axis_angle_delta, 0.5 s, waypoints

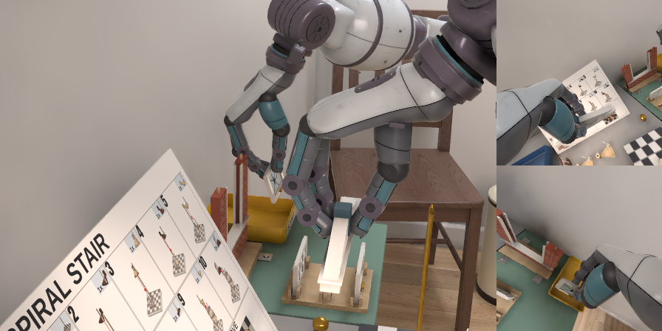R 736 -231 874, -30 1 -95, 95 -3 -30, 1, tips 22 46 152, 33 67 154, 9 68 154. L 584 255 1019, 7 -1 -100, -100 4 -7, 11, tips 22 -42 153, 34 -73 155, 9 -74 155. Camera 555 933 1336, 17 -91 -37, -98 -19 1

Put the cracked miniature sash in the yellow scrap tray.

right position: 0.7 -0.8 -3.2; rotation: 0.17 0.82 -0.55 0.9; gripper: 0.0; thumb: 0.1 0.9 -0.3; index: -0.1 -0.6 -0.2; middle: 0.0 -0.5 -0.2
left position: 0.0 0.0 0.0; gripper: 0.0; thumb: 0.1 -1.5 -0.4; index: -0.1 0.6 -0.2; middle: 0.0 0.7 -0.2
